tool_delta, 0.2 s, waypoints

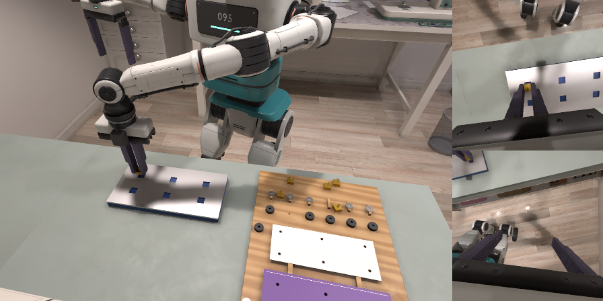R -364 357 862, 0 100 0, -86 0 51, 128. L -246 538 518, 1 100 1, 98 0 -18, 17. Base. Camera 587, 0 67 74, 100 0 0

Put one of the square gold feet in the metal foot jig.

R500500500500500500500 L498501507500499500483 B500500500
